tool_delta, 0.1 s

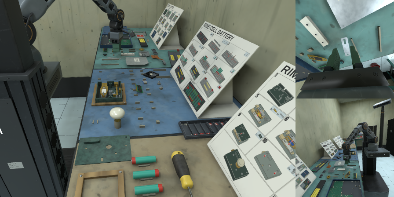R -169 361 1176, 0 100 0, -13 0 -99, 31. Base. Camera 1225, 2 51 86, 100 -4 0

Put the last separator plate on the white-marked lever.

R499500504502503500469 B500500500
